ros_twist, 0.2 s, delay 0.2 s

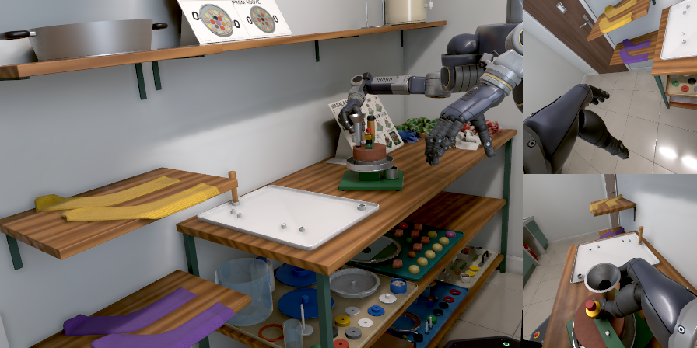R 356 -477 209, -24 67 -70, 94 34 0, 13, tips 15 29 124, 16 67 125, 6 45 63, -10 43 56, -22 42 51. L 322 350 308, 0 0 -100, -100 0 0, 96, tips 15 12 123, 21 -106 124, 4 -106 125, -13 -107 122, -28 -104 102. Base. Camera 708 1270 567, 1 -96 -27, -100 2 -9

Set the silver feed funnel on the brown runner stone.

right_twist: {linear: {x: 0.000, y: 0.001, z: -0.013}, angular: {x: -0.03, y: -0.04, z: 0.00}}
right_gripper: {position: 0.000}
right_thumb: {thumb_x: 0.000, thumb_y: 0.000, thumb_z: 0.000}
right_index: {index_x: 0.000, index_y: 0.000, index_z: 0.000}
right_middle: {middle_x: 0.000, middle_y: 0.000, middle_z: 0.000}
right_ring: {ring_x: 0.000, ring_y: 0.000, ring_z: 0.000}
right_little: {little_x: 0.000, little_y: 0.000, little_z: 0.000}
left_twist: {linear: {x: 0.000, y: 0.000, z: 0.000}, angular: {x: 0.00, y: 0.00, z: 0.00}}
left_gripper: {position: 0.096}
left_thumb: {thumb_x: 0.000, thumb_y: 0.000, thumb_z: 0.000}
left_index: {index_x: 0.000, index_y: 0.000, index_z: 0.000}
left_middle: {middle_x: 0.000, middle_y: 0.000, middle_z: 0.000}
left_ring: {ring_x: 0.000, ring_y: 0.000, ring_z: 0.000}
left_little: {little_x: 0.000, little_y: 0.000, little_z: 0.000}
cmd_vel: {linear: {x: 0.000, y: 0.000}, angular: {z: 0.00}}
